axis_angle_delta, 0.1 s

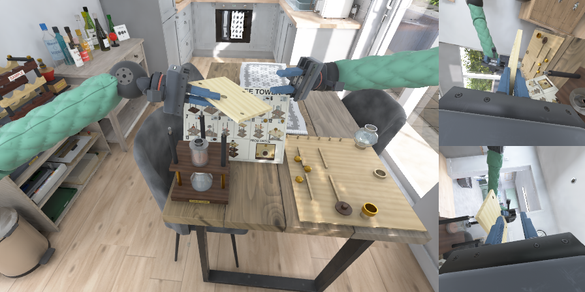R 658 -211 408, -43 89 16, -3 -19 98, 36. L 634 -43 380, -10 -96 -24, 0 24 -97, 10. Base. Camera 147 -9 652, 75 -7 -66, -9 -100 0

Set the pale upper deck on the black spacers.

right position: 0.1 0.4 0.5; rotation: 0.75 -0.01 -0.66 9.8
left position: -0.1 -0.6 -0.4; rotation: 0.95 -0.03 0.32 9.5; gripper: 0.1
base: 0.0 0.0 0.0
